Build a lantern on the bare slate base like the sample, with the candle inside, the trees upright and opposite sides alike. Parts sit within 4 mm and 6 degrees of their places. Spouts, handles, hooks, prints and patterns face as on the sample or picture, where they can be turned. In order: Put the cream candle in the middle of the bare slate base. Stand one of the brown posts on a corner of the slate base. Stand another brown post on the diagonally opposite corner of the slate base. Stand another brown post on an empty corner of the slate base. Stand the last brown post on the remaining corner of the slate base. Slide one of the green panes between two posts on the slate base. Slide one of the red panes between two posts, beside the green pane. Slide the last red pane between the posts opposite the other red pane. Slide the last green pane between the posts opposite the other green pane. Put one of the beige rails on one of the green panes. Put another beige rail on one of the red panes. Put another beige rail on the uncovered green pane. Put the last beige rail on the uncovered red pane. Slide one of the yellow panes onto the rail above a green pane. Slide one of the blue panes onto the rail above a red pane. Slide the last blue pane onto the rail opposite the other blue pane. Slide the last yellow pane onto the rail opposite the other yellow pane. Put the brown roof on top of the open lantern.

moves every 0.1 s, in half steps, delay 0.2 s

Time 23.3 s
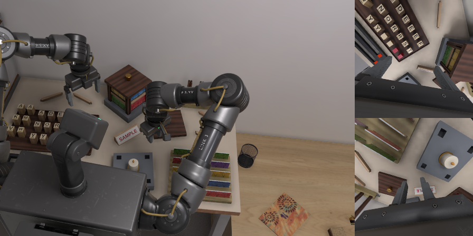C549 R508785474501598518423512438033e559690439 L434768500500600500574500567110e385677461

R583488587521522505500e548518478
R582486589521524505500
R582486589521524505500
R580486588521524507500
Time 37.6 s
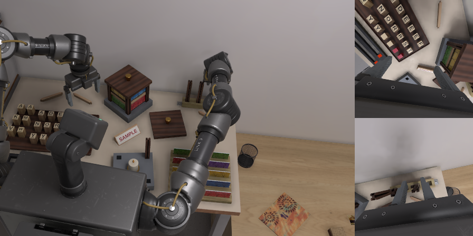C549 R566787550503587550600500495034e556720452 L434768500500600500574500567110e385678461

hold
hold
R498498498500500500466
hold
R500500500
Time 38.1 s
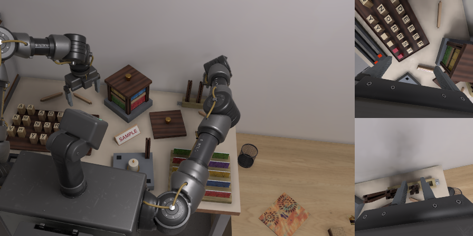C549 R566789550503587550600500495034e557721452 L434767500500600500574500567110e385678461

hold
hold
R500500500
R500496500
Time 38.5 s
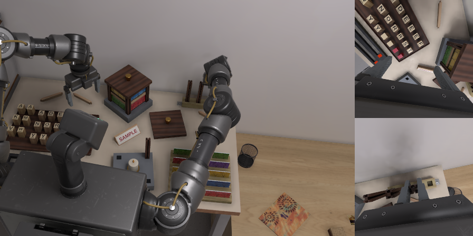C549 R566789549503587550600500495017e557721452 L434767500500600500574500567110e386678461

R500480500
R500456500
R498428498
R495408495
R489398487498504502500
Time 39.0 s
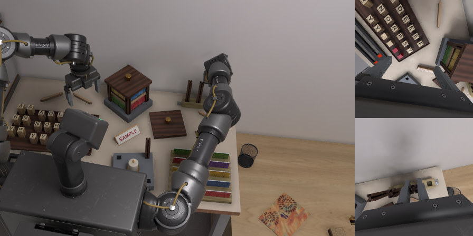C549 R566783550503587550600500495017e555717452 L434768500500600500574500567110e386678461

R481398475498510502500
R465410455495516503500
R453430438493520503500
R440452423491526504500
